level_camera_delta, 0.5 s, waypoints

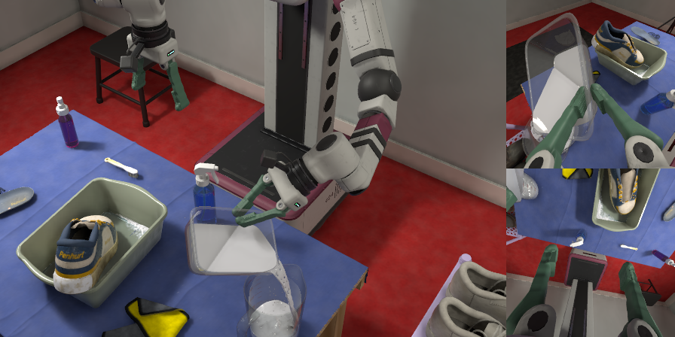R -190 668 936, 0 100 0, -80 0 60, 100. L -33 824 754, -81 54 -22, -37 -19 91, 3. Camera 1075, -1 68 73, 100 1 0

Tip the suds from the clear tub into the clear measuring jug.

R500500500 L501496493507496515497
